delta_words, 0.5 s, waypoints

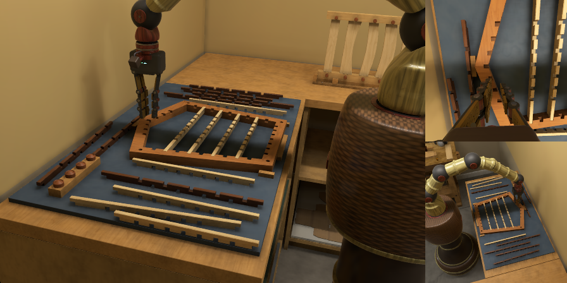R -170 447 1155, 1 100 0, 97 -1 -26, 19. Base. Camera 537, 2 42 91, 100 -4 0

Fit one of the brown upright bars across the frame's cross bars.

R left 81 down 4 near 13 tipleft 1 B500500500
